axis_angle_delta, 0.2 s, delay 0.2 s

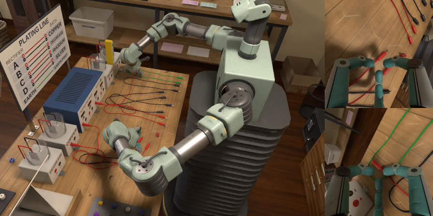R 566 -375 870, 1 -59 -81, -1 81 -59, 23, tips 0 -20 133, 17 10 133, -17 10 133. L 415 160 870, -18 -56 -81, -24 -77 59, 23, tips 0 19 132, 17 -10 133, -17 -10 132. Base. Camera 194 903 1829, 11 -71 -69, -98 -20 6

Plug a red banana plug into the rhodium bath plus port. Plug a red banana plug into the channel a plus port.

right position: 0.0 -1.1 -1.7; gripper: 2.3; thumb: 0.0 0.0 0.0; index: 0.0 0.0 0.0; middle: 0.0 0.0 0.0
left position: 0.0 0.0 0.0; thumb: 0.0 0.0 0.1; index: 0.1 0.0 0.0; middle: 0.0 0.0 0.0
base: 0.0 0.0 0.0
